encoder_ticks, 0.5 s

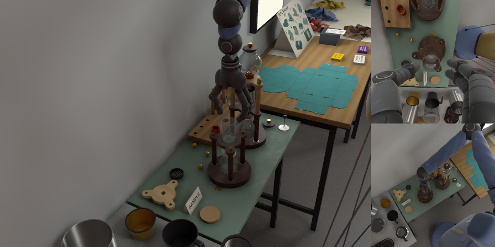R joints 97 18 -115 116 -67 -4 8, 597 8 254, -1 -1 -100, -100 3 1, 61, tips 0 -42 176, 15 41 178, -15 41 178. Torso joints 933. Base. Camera 163 998 946, 44 -70 -56, -87 -50 -7
3150,2253,737,3369,1286,2005,2137,61,0,-42,176,15,41,178,-15,41,178,933,0,0,2048

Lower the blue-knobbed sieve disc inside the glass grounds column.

3139,2322,717,3513,1287,1933,2323,33,0,-28,176,15,28,178,-15,28,178,932,0,0,2048
